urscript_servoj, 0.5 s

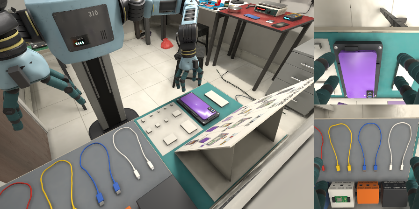R joints 122 46 -103 98 -67 98 141, 463 -198 1046, 0 0 -100, 0 100 0, 112, tips 19 -66 131, 19 66 131, -19 66 131, -19 -66 131. L joints 66 83 -75 128 -106 77 136, 407 311 846, 20 0 -98, 0 100 0, 80, tips 19 48 131, 19 -49 131, -19 -48 131, -19 48 131. Torso joints 623. Base. Camera 809 -123 1297, -59 37 -71, 56 83 -3
servoj([2.1275, 0.8048, -1.7930, 1.7081, -1.1686, 1.7039, 2.4583]) # right
rq_move(0) # right
set_thumb([0.019, -0.066, 0.131]) # right
set_index([0.019, 0.066, 0.131]) # right
set_middle([-0.019, 0.066, 0.131]) # right
set_ring([-0.019, -0.066, 0.131]) # right
servoj([1.1586, 1.4538, -1.3147, 2.2421, -1.8514, 1.3403, 2.3786]) # left
rq_move(71) # left
set_thumb([0.019, 0.048, 0.131]) # left
set_index([0.019, -0.049, 0.131]) # left
set_middle([-0.019, -0.048, 0.131]) # left
set_ring([-0.019, 0.048, 0.131]) # left
set_torso([0.623])
set_base([0.000, 0.000, 0.0000])

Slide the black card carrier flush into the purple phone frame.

servoj([1.1883, 1.4605, -1.2804, 2.2559, -1.7886, 1.3982, 2.3719]) # left
rq_move(72) # left
set_thumb([0.019, 0.048, 0.130]) # left
set_base([0.000, 0.000, 0.0001])
